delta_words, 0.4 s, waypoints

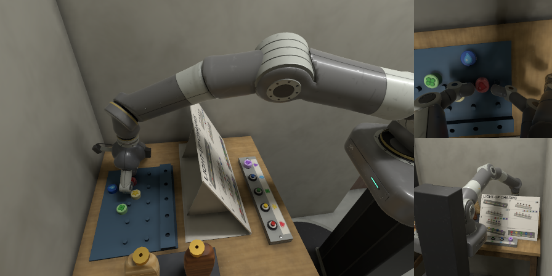R -233 608 494, -12 99 0, -2 0 100, 31, tips 0 -28 157, 30 125 156, 0 26 160, -30 125 156. Base. Camera 1451, 3 64 77, 100 -4 0

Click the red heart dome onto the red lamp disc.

R down 1 tipaway 0 close 10t500504500i500500500m500496500r500500500 B500500500
